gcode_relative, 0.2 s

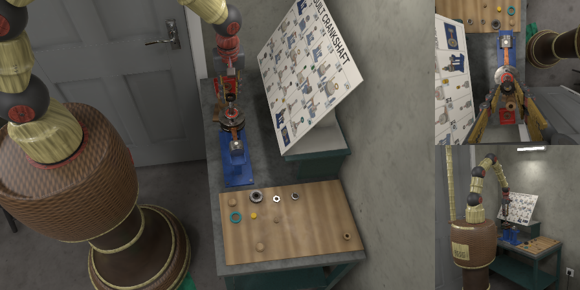R 588 -2 295, -1 0 -100, -96 28 1, 35. Base. Camera 302 -709 1096, 17 55 -82, 92 -39 -7

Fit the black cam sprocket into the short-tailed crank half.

G91 G1 X0.6 Y-0.2 Z-16.0 A0.0 B0.0 C0.0 S29.5
